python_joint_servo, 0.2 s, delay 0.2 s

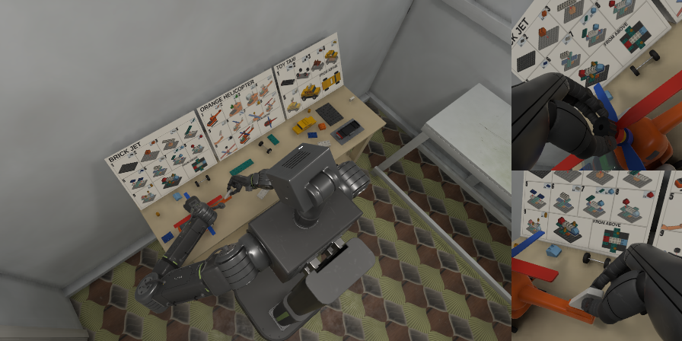R joints 5 25 -44 109 13 -43 64, 419 12 113, 0 64 -77, 100 1 0, 0, tips 13 29 104, 14 46 105, 6 38 53, -9 36 47, -18 35 43. L joints 30 53 -67 127 10 -75 73, 421 172 151, 4 1 -100, -100 -1 -4, 21, tips 13 -18 105, 20 -52 106, 5 -53 106, -8 -33 55, -18 -33 50. Torso joints 868. Base. Camera -81 292 1404, 35 -30 -89, -61 -79 2
right.servo_j([0.087, 0.433, -0.773, 1.908, 0.230, -0.746, 1.121])
right.gripper.move(0.000)
right.move_thumb(0.013, 0.029, 0.104)
right.move_index(0.014, 0.046, 0.105)
right.move_middle(0.006, 0.038, 0.053)
right.move_ring(-0.009, 0.036, 0.047)
right.move_little(-0.018, 0.035, 0.043)
left.servo_j([0.526, 0.928, -1.166, 2.213, 0.170, -1.307, 1.282])
left.gripper.move(0.021)
left.move_thumb(0.013, -0.018, 0.105)
left.move_index(0.020, -0.052, 0.106)
left.move_middle(0.005, -0.053, 0.106)
left.move_ring(-0.008, -0.033, 0.055)
left.move_little(-0.018, -0.033, 0.050)
torso.move(0.868)
base.move(0.000, 0.000, 0.000)

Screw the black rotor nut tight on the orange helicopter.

right.servo_j([0.088, 0.433, -0.773, 1.907, 0.231, -0.747, 1.121])
right.move_thumb(0.014, 0.041, 0.100)
right.move_index(0.016, 0.035, 0.100)
right.move_middle(0.006, 0.038, 0.052)
right.move_little(-0.018, 0.035, 0.042)
left.servo_j([0.677, 1.080, -1.281, 2.145, 0.527, -0.815, 0.659])
left.gripper.move(0.004)
left.move_thumb(0.014, -0.037, 0.100)
left.move_index(0.018, -0.045, 0.103)
left.move_middle(0.005, -0.045, 0.102)
left.move_ring(-0.008, -0.033, 0.053)
left.move_little(-0.017, -0.033, 0.048)
